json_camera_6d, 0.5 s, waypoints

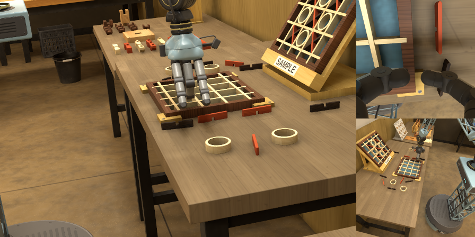R 29 -60 1489, 11 96 25, 12 24 -96, 14, tips 0 -20 158, 30 123 158, 0 17 160, -30 124 158. Camera 508, -9 -94 -34
{"arm": {"position": [0.029, -0.060, 1.489], "rotation": [0.988, -0.131, 0.088, 0.117, 0.240, -0.964], "gripper": 0.014, "thumb": [0.000, -0.020, 0.158], "index": [0.030, 0.123, 0.158], "middle": [0.000, 0.017, 0.160], "ring": [-0.030, 0.124, 0.158]}}

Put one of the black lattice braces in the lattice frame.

{"arm": {"position": [0.008, -0.005, 1.433], "rotation": [0.993, -0.107, 0.047, 0.072, 0.250, -0.966], "gripper": 0.014, "thumb": [0.000, -0.021, 0.158], "index": [0.030, 0.125, 0.157], "middle": [0.000, 0.018, 0.160], "ring": [-0.030, 0.124, 0.157]}}
